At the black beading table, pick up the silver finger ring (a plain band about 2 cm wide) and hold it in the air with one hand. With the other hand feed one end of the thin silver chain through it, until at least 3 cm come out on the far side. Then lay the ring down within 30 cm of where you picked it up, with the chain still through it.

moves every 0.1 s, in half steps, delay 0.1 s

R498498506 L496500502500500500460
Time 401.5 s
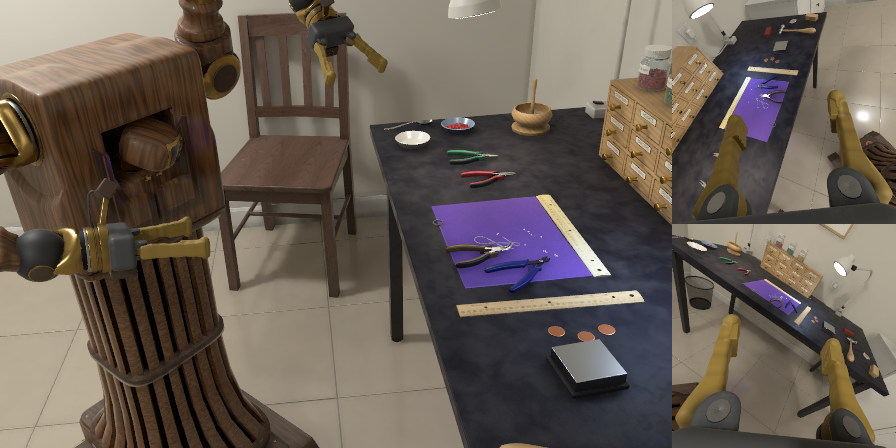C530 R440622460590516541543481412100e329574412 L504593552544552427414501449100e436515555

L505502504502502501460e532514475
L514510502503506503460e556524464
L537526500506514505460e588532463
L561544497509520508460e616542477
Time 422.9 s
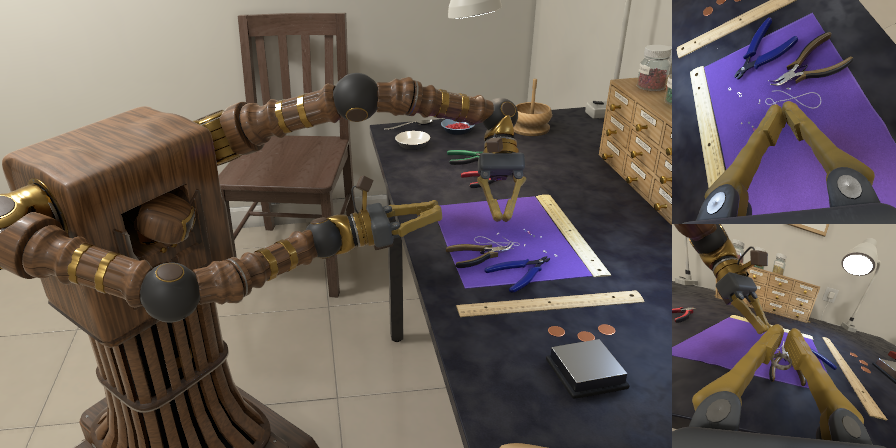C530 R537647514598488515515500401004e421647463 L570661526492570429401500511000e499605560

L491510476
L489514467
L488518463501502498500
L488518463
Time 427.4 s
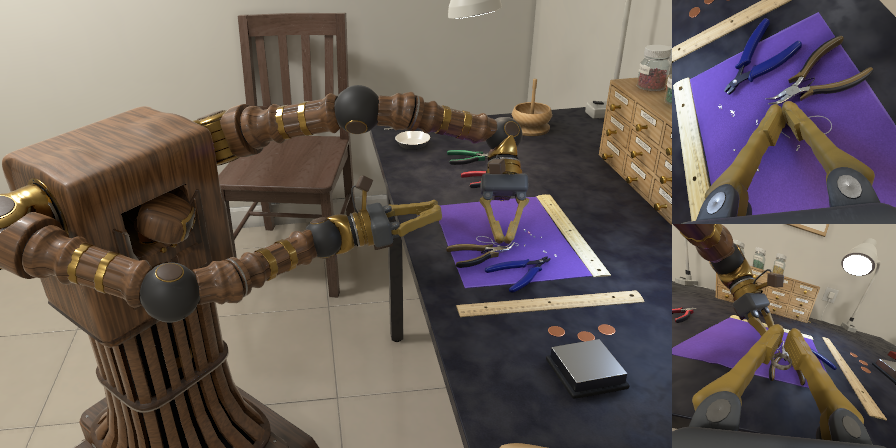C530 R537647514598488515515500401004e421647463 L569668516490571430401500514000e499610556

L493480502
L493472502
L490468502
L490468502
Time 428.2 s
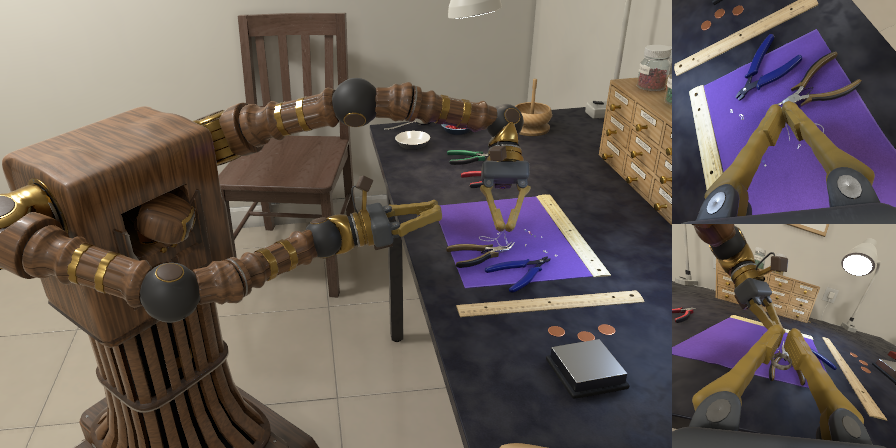C530 R537647514598488515515500401004e421647463 L569661516490571430401500514000e498606557

hold
hold
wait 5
L489494504500498500500
L487486502
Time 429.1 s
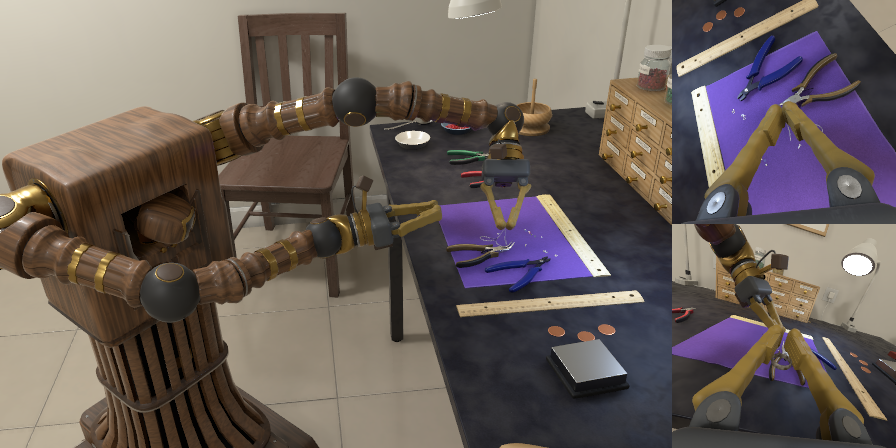C530 R537647514598488515515500401004e421647463 L570660516490571430401500514000e498606557

L487472502498496499500
L486460501498496499500
L486444501498494499500e497498492
L482432500500494500500
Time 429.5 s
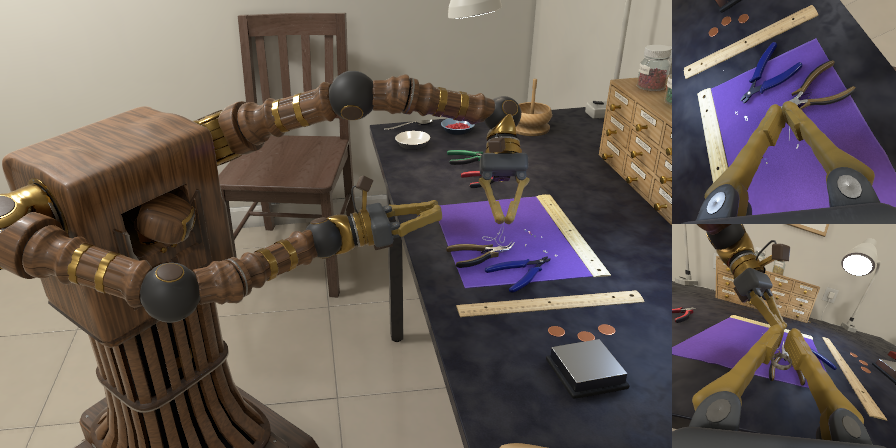C530 R537647514598488515515500401004e421647463 L569656516492570429401500512000e497602557

L480418499500492500500
L477410499499492502500
L476404500497490500500
L476404500497490500500
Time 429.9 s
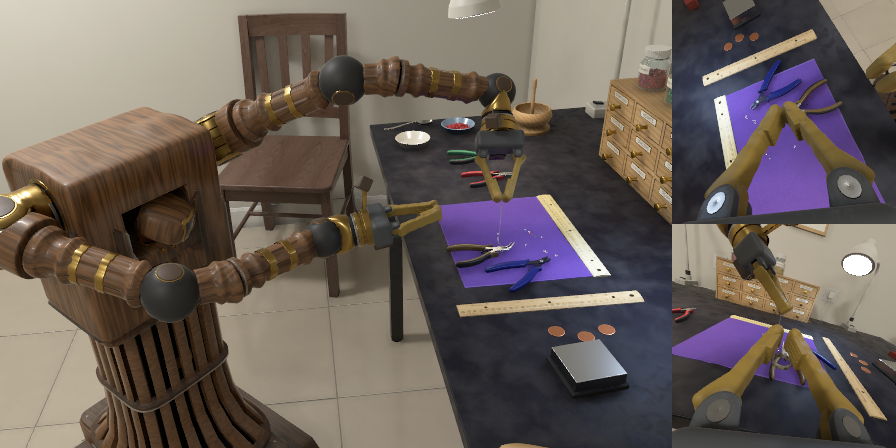C530 R537647514598488515515500401004e421647463 L567643516495570429400500507000e493594555

L474404499498490499500
L470406498500492500500e482478490
L466408497500492500500e479478487
L461408496497492500500e476478487
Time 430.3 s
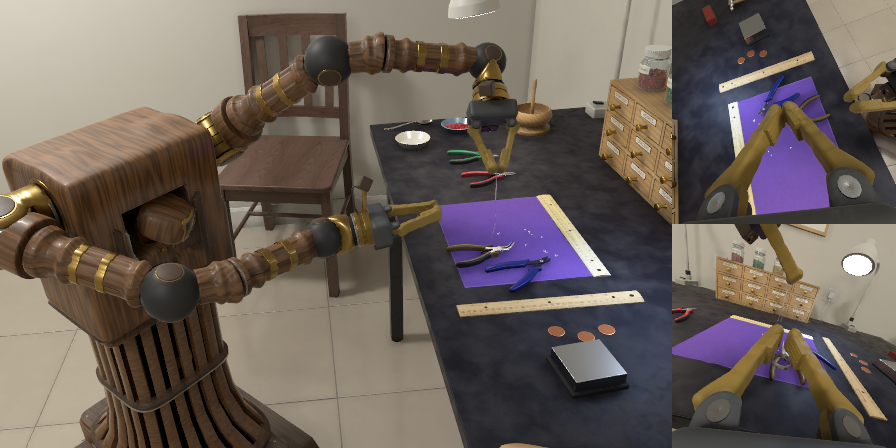C530 R537647514598488515515500401004e421647463 L563628515499569428400500502000e486584555

L457410494497492500500e472474489
L453412496497492500500e472474489
L450418496500494500500
L449426495500494500500
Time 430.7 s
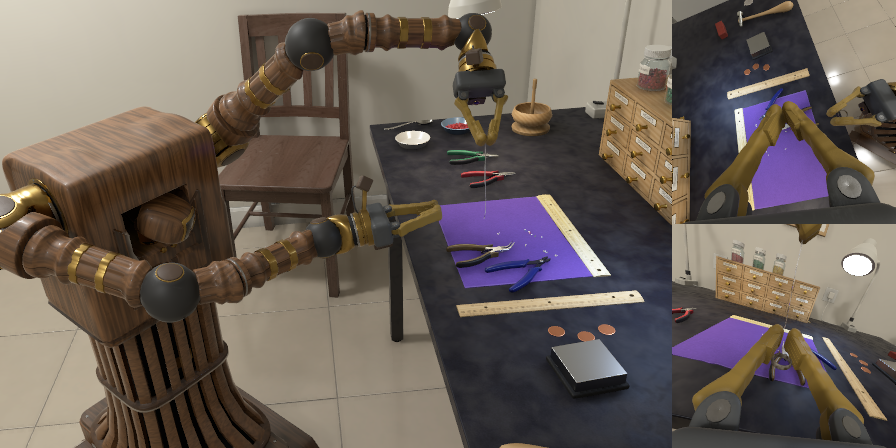C530 R537647514598487515515500401004e421647463 L557613514502568427400500497000e478576553

L446436495500494500500
L444448494
L441460494
L441474494500498500500
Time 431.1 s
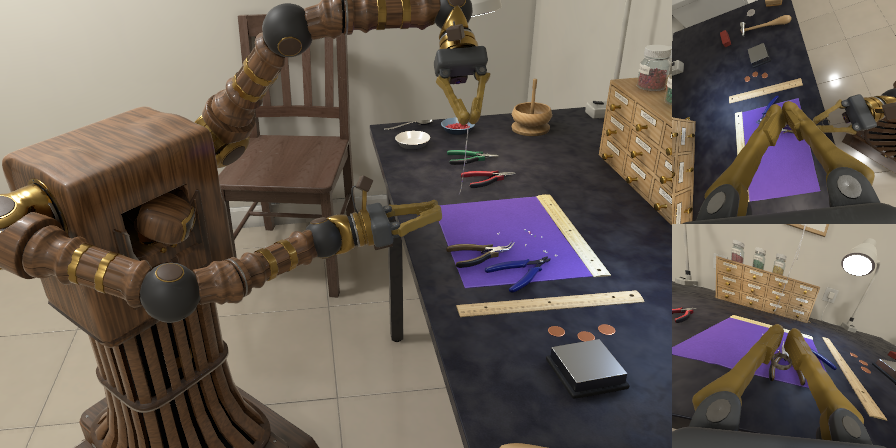C530 R537647514598487515515500401004e421647463 L549603513505568427400500494000e469569552

L440484493
L437492493e468496470
L440496493e471498469
L444498494e477500472
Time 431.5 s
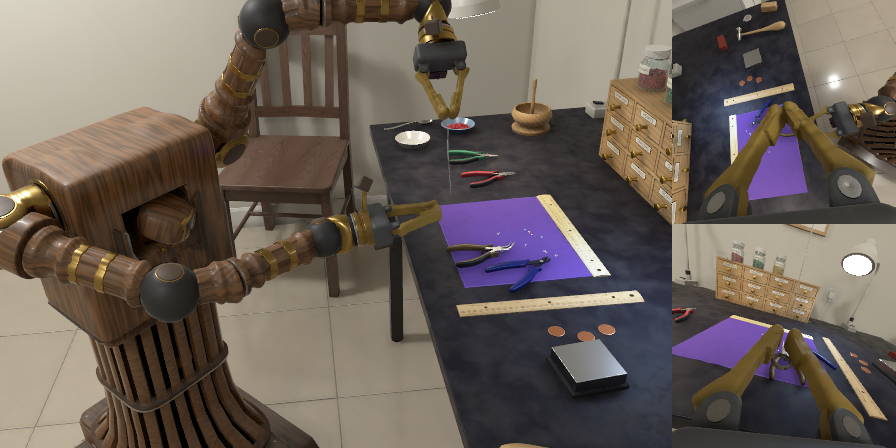C530 R537647514598488515515500401004e421647463 L539601512505568427400500493000e459564550

L451498495e483502477
L460500497e492506482
L470500498e500510484
L479500500e509512487
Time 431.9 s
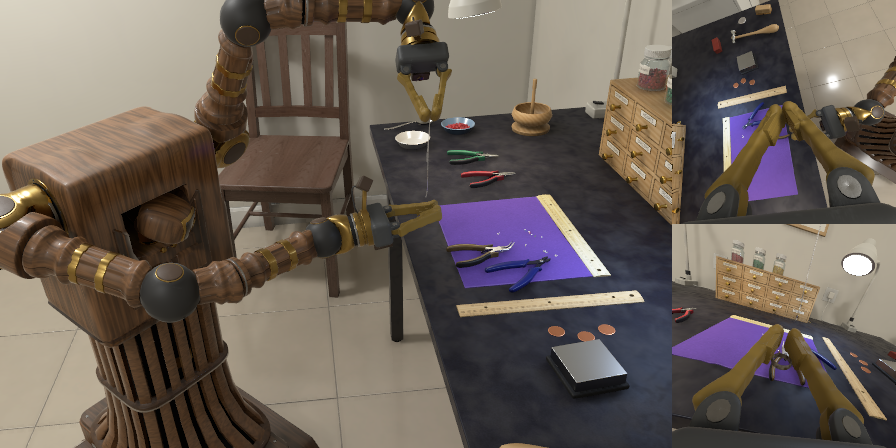C530 R537647514598488515515500401004e421647463 L532601510505568427400500493000e452561547

L486498501e518512489
Le522512490
hold
hold
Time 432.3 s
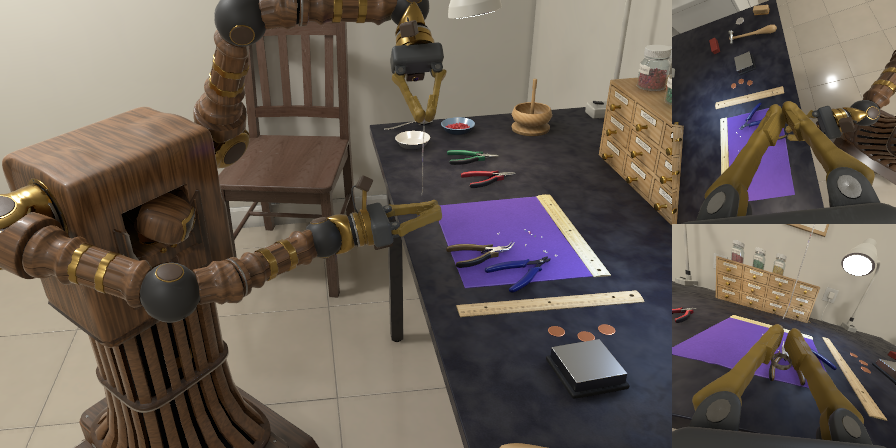C530 R537647514598488515515500401004e421647463 L530601510505568427400500493000e449561546

hold
hold
hold
L497500503
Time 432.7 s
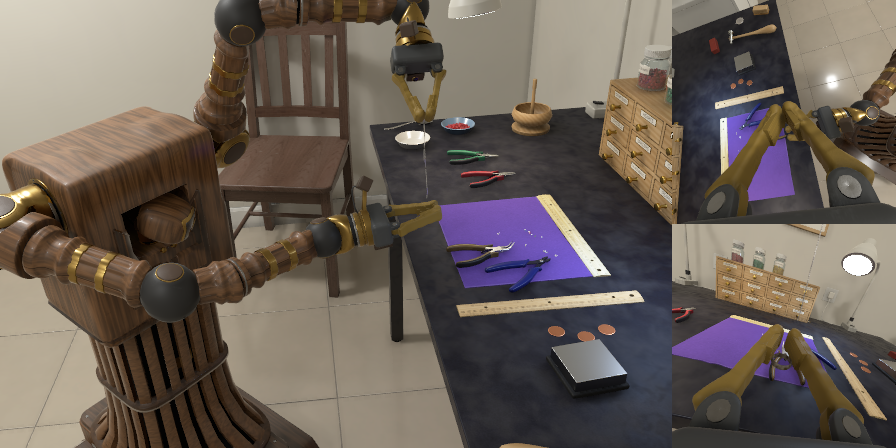C530 R537647514598488515515500401004e421647463 L530601510505568427400500493000e449561546

hold
hold
hold
hold
